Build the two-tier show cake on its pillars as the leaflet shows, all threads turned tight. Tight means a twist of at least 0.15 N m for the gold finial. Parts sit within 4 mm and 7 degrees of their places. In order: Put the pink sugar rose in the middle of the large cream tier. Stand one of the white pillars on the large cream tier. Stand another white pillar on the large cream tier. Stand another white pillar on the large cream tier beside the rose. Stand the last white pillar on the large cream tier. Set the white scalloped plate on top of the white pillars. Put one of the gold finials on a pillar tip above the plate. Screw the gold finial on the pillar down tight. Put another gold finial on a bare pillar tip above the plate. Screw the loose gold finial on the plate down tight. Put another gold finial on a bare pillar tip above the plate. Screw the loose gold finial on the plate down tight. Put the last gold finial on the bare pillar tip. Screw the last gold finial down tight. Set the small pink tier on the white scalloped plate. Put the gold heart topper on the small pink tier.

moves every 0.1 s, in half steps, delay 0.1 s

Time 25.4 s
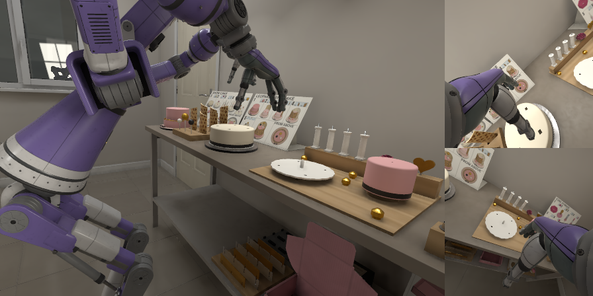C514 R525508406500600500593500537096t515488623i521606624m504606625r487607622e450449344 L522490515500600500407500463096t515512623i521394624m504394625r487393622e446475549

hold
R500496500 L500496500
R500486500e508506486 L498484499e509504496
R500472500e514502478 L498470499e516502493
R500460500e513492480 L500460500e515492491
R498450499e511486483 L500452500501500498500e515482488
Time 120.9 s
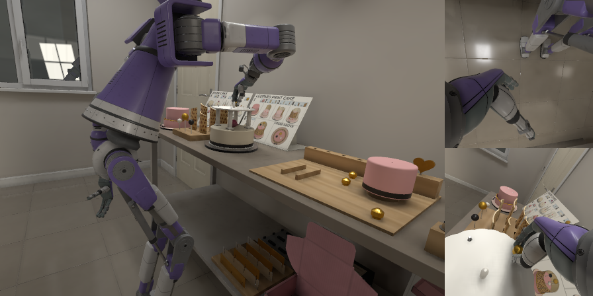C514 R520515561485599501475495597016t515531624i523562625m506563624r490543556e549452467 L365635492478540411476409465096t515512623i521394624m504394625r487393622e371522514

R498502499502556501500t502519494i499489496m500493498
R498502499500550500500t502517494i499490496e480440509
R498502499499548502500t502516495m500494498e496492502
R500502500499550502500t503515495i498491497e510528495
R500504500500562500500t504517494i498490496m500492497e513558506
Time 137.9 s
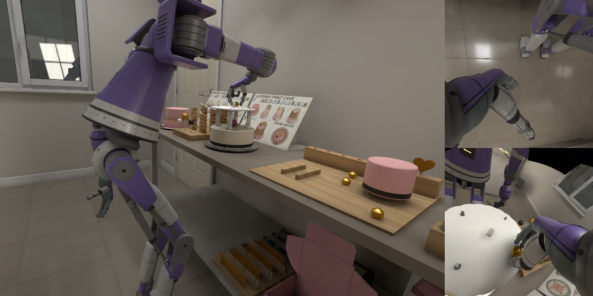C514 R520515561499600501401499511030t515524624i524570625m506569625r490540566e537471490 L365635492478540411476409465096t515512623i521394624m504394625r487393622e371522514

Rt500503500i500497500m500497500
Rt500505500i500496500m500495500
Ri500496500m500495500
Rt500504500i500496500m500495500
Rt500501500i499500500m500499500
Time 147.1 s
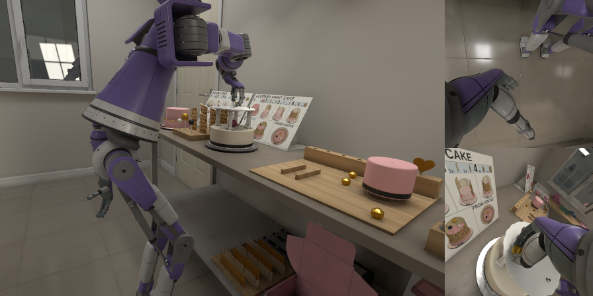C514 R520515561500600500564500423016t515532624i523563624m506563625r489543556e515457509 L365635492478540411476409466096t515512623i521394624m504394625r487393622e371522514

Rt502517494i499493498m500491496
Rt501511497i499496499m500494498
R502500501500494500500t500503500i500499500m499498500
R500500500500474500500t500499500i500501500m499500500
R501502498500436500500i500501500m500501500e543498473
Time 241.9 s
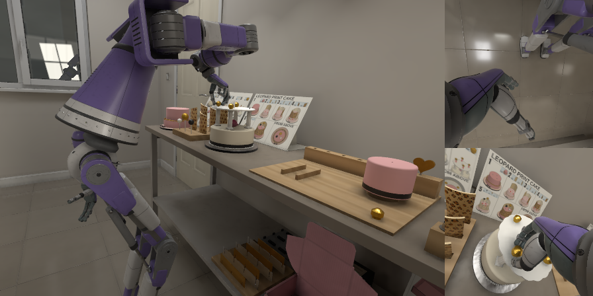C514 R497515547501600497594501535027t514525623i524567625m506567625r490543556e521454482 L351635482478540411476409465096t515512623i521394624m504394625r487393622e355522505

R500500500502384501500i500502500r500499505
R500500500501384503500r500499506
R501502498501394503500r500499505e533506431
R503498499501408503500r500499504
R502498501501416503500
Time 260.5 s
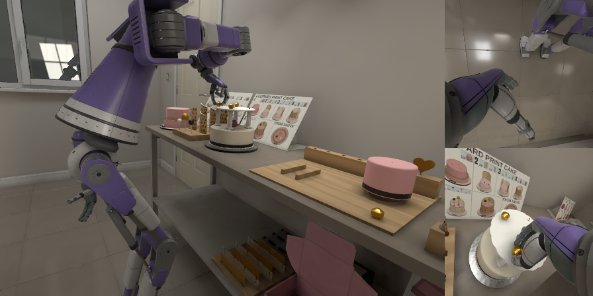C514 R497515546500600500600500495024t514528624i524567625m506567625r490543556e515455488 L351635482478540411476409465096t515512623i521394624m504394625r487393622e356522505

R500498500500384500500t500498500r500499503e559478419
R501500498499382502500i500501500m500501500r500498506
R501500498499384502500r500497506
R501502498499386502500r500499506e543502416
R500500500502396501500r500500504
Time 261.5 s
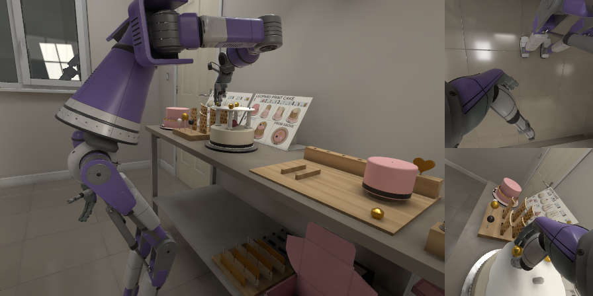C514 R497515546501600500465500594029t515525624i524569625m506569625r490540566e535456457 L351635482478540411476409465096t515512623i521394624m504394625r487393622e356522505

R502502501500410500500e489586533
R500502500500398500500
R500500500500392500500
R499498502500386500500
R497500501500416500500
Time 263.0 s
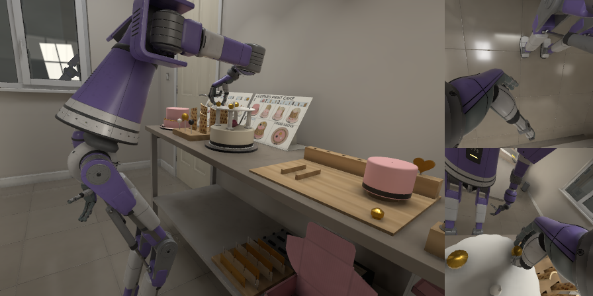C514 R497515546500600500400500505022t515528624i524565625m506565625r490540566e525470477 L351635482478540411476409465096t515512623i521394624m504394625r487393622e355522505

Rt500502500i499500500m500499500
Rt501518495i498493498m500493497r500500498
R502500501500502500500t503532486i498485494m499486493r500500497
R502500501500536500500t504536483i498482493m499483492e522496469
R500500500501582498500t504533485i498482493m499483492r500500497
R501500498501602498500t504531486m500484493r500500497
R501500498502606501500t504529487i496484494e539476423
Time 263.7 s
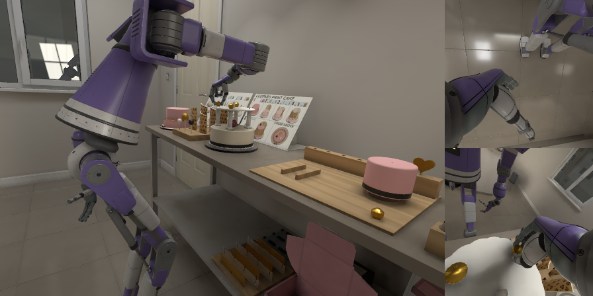C514 R497515547501600500405501532015t515532623i525562625m505563624r490540563e529470470 L351635482478540411476409466096t515512623i521394624m504394625r487393622e355522505

R500500500502598501500t503524490i497487495m500488495r500500497
R500500500502590501500t503520493i497489497m499490496
R500500500502588501500t503517494i498490497m500491497r500501497e509468475
R500500500500586500500t502516495i498491497
R500502500500586500500t502514495i498491497m500492497r500501498
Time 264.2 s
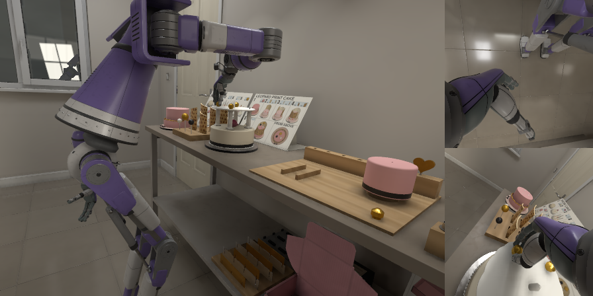C514 R497515546501600500465500594016t515532624i524563625m506563625r490540558e536462456 L350635482478540411476409465096t515512623i521394624m504394625r487393622e356522505

R499502502500588500500t502513496m500492497r500501499
R500500500500598500500t502515495r500501499
R502500501500610500500t503520493i498489496m500490496r500502499
R501500503500618500500t503524491i498488496m499489495
R499500502500618500500i498487496m499488495e448508592
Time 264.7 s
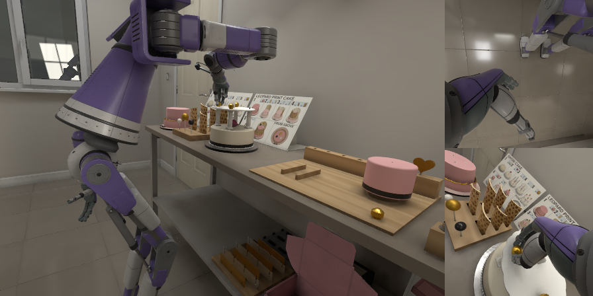C514 R497515546500600500549500587016t515531624i524562625m507562625r490543556e532461465 L351635482478540411476409465096t515512623i521394624m504394625r487393622e356522505

R499502502500620500500e438484593
R500500500501620498500t504524491i497488496e434476584
R500500500499618497500t504523492i497489496m500490496
R500502500498620499500t504521493i498490497m500491497e430498567
R500502500499620502500t504519494i498491497m500492497e432472557
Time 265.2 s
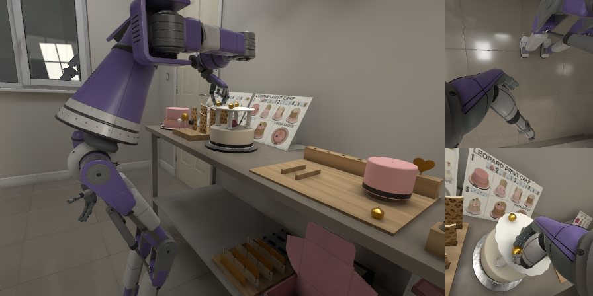C514 R497515547500600501599500486016t514531624i524562625m506562625r490543556e513460491 L350635482478540411476409465096t515512623i521394624m504394625r487393622e355522505

R500500500500616500500t504517494i498492497e437464545
R500500500500578500500t503516495m499493497e459482529
Rt503515496i499492498
R500500500500506500500t503518495i498491497m500492497
R500500500t503520493i498490496
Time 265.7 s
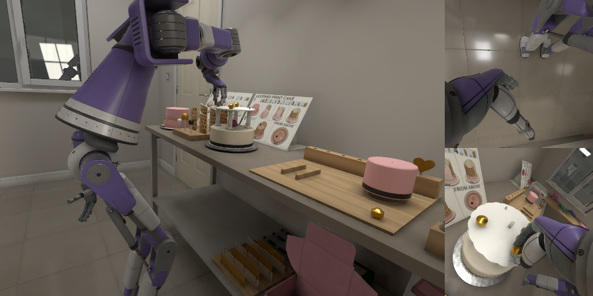C514 R497515547500600500568500426017t515530624i524562625m506562625r490544556e504455497 L351635482478540411476409465096t515512623i521394624m504394625r487393622e355522505

Rt503519494i498490497m500492497
Rt502515495i499492497m499493497
R501500498500494500500t501506498i499496499m500497499
R501500498500486500500t500499500i499500500m501500500
R500500500500452500500t500499500i500501500m501501500e521496485
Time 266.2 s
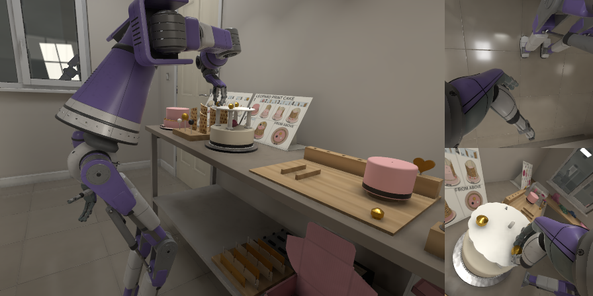C514 R497515546500600500570500428018t516530624i524563625m506562625r490544556e504455497 L351635482478540411476409466096t515512623i521394624m504394625r487393622e355522505

R502502501500412500500t500499500i500502500m500502500e543498468
R503502499500390500500t500499500i500502500m500503500e555496457
R501500498500384500500t500496500i500504500m500505500e566508442
R500498500500386500500t499496500i500504500m500505500r500498504
R500500500500384500500t499497500r500499505
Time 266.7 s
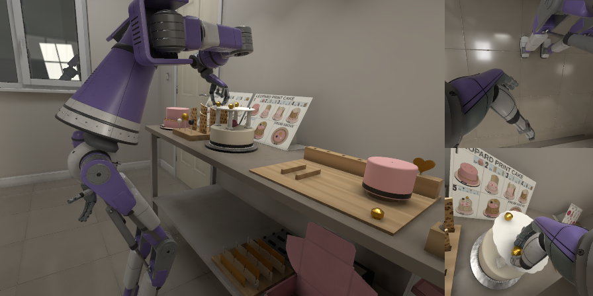C514 R497515546501600500600499506026t516526624i524567625m507567625r490543556e515455488 L351635482478540411476409466096t515512623i521394624m504394625r487393622e355522505

R500498500500384500500t499499500i500502500r500499505e563484417
R499502497499384502500r500499506
R501500498499384502500e551494410
R501500498499384502500r500499504
R500500500501396503500r500499502e528498435
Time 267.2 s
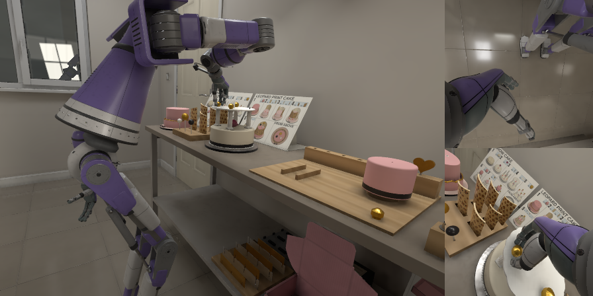C514 R497515546501600499532500595030t515524624i524569625m506569625r490541565e532453463 L351635482478540411476409465096t515512623i521394624m504394625r487393622e356522505

R502502501501412503500
R503498502501418503500
R503498502499422502500
R503500502500424500500
R499500502502422501500e499564513
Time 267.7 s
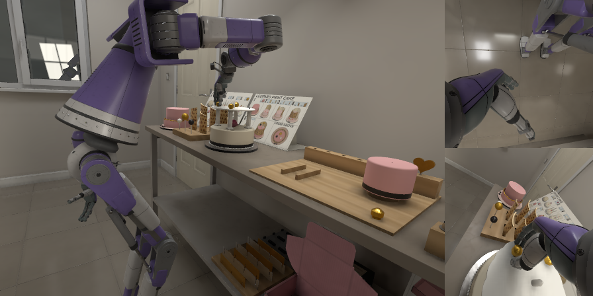C514 R497515546501600499465501594030t515524624i524569625m506569625r490540566e535454457 L351635482478540411476409465096t515512623i521394624m504394625r487393622e355522505

R499502502500410500500e488590530
R502502501500400500500
R500502500500392500500
R499500502500388500500
R497500501500418500500
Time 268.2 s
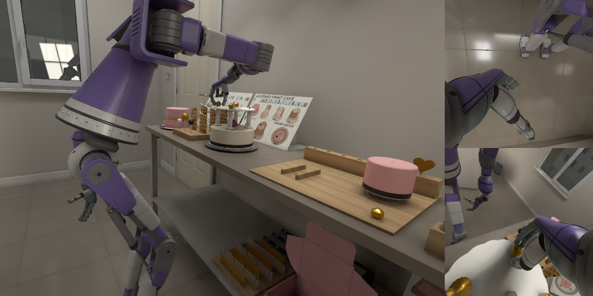C514 R497515546500600500403500522030t515524624i524569625m506569625r490540566e528471472 L351635482478540411476409465096t515512623i521394624m504394625r487393622e356522505

R498500499500462500500
R501500498499492497500
hold
Rt500501500
Rt500505500i500496500m500496500
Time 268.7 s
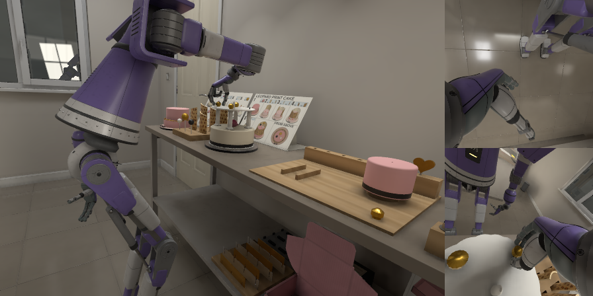C514 R497515546500600500400500506030t515524624i524569625m506569625r490540566e525471476 L351635482478540411476409465096t515512623i521394624m504394625r487393622e356522505

hold
Rt500504500i500496500m500496500
Rt500504500i500496500m500496500
Rt501507498i500497499m500497499
Rt502522492i499490497m499490496r500500498
Rt504536484i498484494m499484492r500500497
Rt505537481i497482493m499482491r500500497
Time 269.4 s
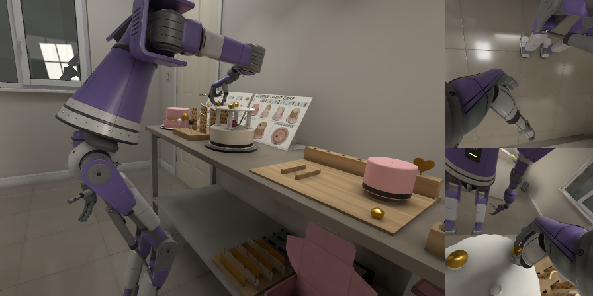C514 R497515546500600500400500506018t515531624i524563625m506564625r490540566e525470476 L351635482478540411476409465096t515512623i521394624m504394625r487393622e356522505

R500500500500534500500t505537482i497481493m499482491r500500497e521496470
R500500500500580500500t504535483i497482493m499482492r500500497
R501500498500604500500t503532486i497483494m500483493r500500497
R501500498500604500500t503528488i497486495m500486494r500500497e539476423
R500500500500600500500t502523491i497489496m500489495r500501497
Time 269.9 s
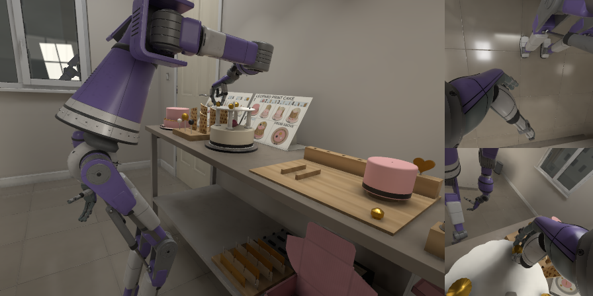C514 R497515546501600500419501559015t515532624i524562625m506563625r490540560e533468461 L351635482478540411476409465096t515512623i521394624m504394625r487393622e356522505

R500500500502592501500t502519493i498491497m500491496
R500500500502588501500t502515495i498492498m501493497r500501498e509470477
R500500500500586500500t501514496r500501498e503504492
R502500501500590500500t502515495m500492497
R501500503500596500500t502517495i499491497m499490497r499501499
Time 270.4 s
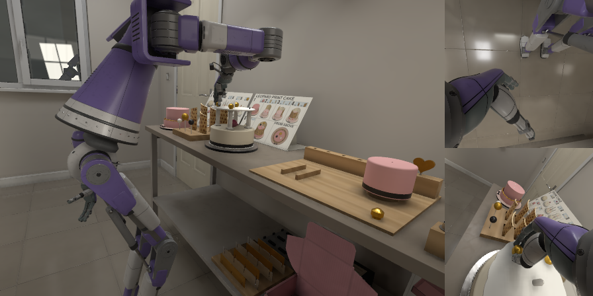C514 R497515546501600500489500599017t514532624i524563625m507564625r490542556e535464457 L350635482478540411476409465096t515512623i521394624m504394625r487393622e356522505

R502502501500604500500t502519494i499491497r499501500
R502500501500614500500t502521493i498490497m499489496
R502500501500618500500m500490496r500501500
R501502503500620500500t502519493i498491497m500491496e444500595
R500502500498618499500t502518494e439464591
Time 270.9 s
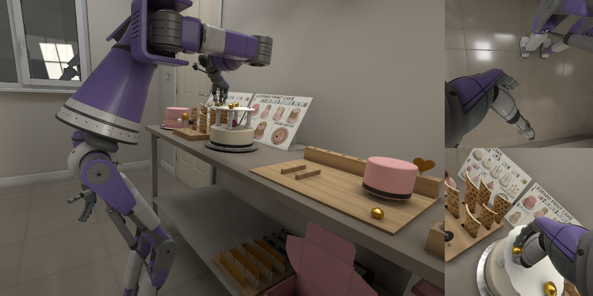C514 R497515546500600500571500571016t515531624i524562625m506563625r489543556e529466471 L351635482478540411476409465096t515512623i521394624m504394625r487393622e356522505

R500500500498618499500i499492497m500492496e433456585
R502500501499620497500m500492497e430482574
R500500500498620499500e429482564
R501500498498618499500t503520493i498491497m500491496e433470555
R501500498501610498500e440466543
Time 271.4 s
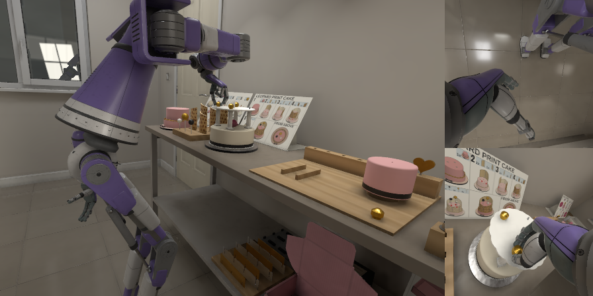C514 R497515547500600500596500470016t514531624i524562625m506563625r489543556e512459491 L351635482478540411476409465096t515512623i521394624m504394625r487393622e356522505

R500500500501570498500
Rt503521493i498490497m499490496
hold
hold
R500500500500494500500t502516495i498492498m500492497
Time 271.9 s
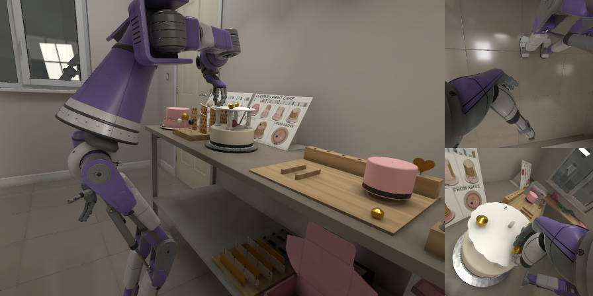C514 R497515547501600500568500426016t515531624i524562625m506563625r489543556e503456497 L351635482478540411476409465096t515512623i521394624m504394625r487393622e356522505

R501500498500482500500t501506498i499497499m500497499
R501500498500444500500t500499500i500501500m500501500e529496480
R501502498500406500500t499499500e547498466
R501500498500388500500t499499500i500502500m500502500e560500453
R500500500499384502500t499498500i500502500m500503500e564504443
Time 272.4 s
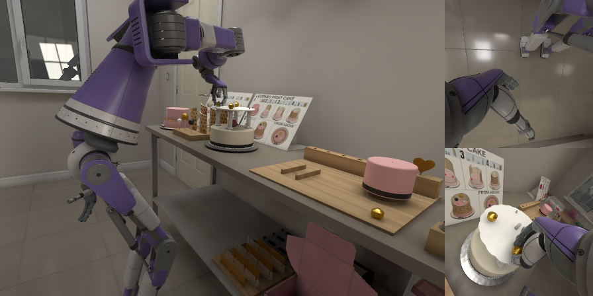C514 R497515546501600500591499458020t515529624i524564625m506564625r489543556e509455493 L350635482478540411476409466096t515512623i521394624m504394625r487393622e355522505

R500500500499384502500t499497500i500504500m500504500
R500498500500384500500i500502500m500503500
R501500498500382500500t500498500i500502500r500499503
R501502498499384502500t500498500i500501500r500499505e558490411
R501502498499384502500m500501500r500499505
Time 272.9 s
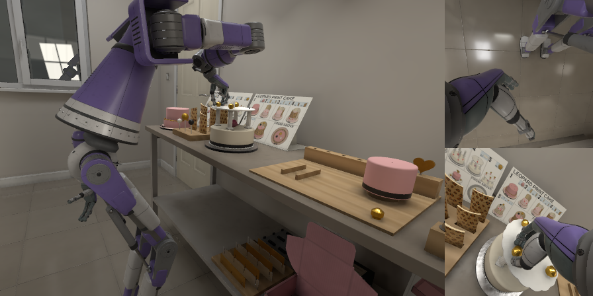C514 R497515546501600500574500567027t515526624i524568625m506568625r489543557e528453471 L351635482478540411476409465096t515512623i521394624m504394625r487393622e356522505

R500500500501384503500i500501500r500499505e540496417
R500500500501398503500r500499504
R503498502501410503500r500498504
R503500502501418503500
R503500502502420501500
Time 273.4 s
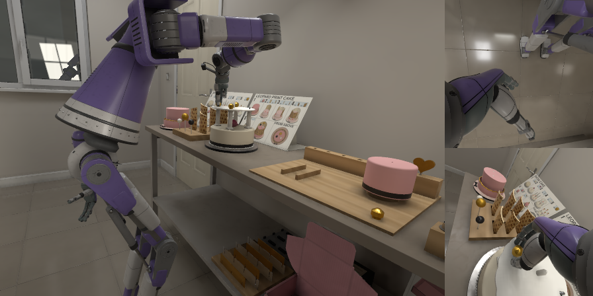C514 R497515546501600499496501600029t514524624i524569625m506569625r490541564e534453458 L351635482478540411476409465096t515512623i521394624m504394625r487393622e356522505

R502500501502422501500
R501500503500418500500e497576520
R501500503500406500500e486590538
R501502498500398500500
R500498500500388500500
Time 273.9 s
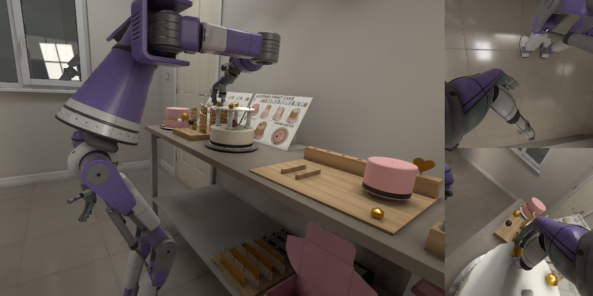C514 R497516546501600500428501570029t514524624i524569625m506569625r490540565e534467460 L350635482478540411476409466096t515512623i521394624m504394625r487393622e355522505

R499500502500392500500
R497500501500432500500
R498500499499474497500
hold
hold
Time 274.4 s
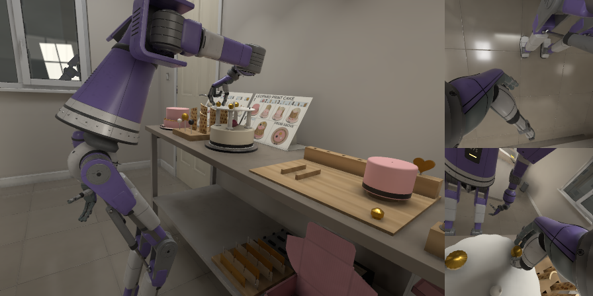C514 R497515546500600501400500505029t514524624i524569625m506569625r490540565e525471476 L351635482478540411476409465096t515512623i521394624m504394625r487393622e356522505

Rt501503500i500498500m500498500
Rt501505500i500496500m500496500
Ri500496500
Rt500504500i500496500m500496500
Rt500504499i500499500m500499500
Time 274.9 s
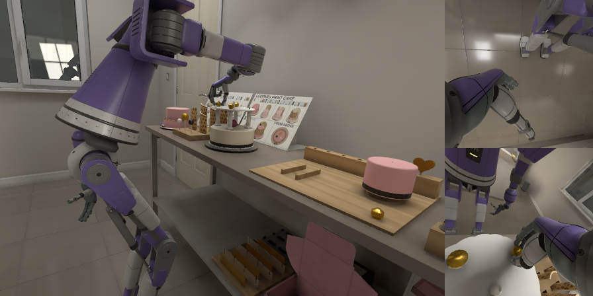C514 R497515546501600500400501505021t515529624i524565625m506565625r490540565e525470476 L351635482478540411476409465096t515512623i521394624m504394625r487393622e356522505

Rt501516495i499494498m500494498r500501498
Rt503529488i498487495m500488494r501500497
Rt504533485i497484494m500485493
R499500502500508500500t504531486r500500497
R500500500500548500500t504532486i497483494m499484493r500500497e528496459
R500500500500592500500t504530487i498484495m499485494
